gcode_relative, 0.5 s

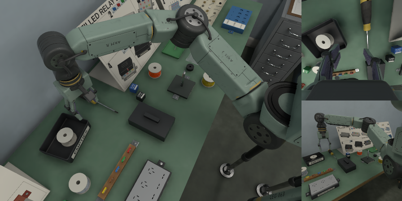R 762 179 113, 1 1 -100, -21 -98 -1, 67. Base. Camera 403 374 694, 26 -46 -85, -88 -48 -1

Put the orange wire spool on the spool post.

G91 G1 X-33.9 Y-110.5 Z0.4 A-0.2 B0.0 C0.0 S71.3
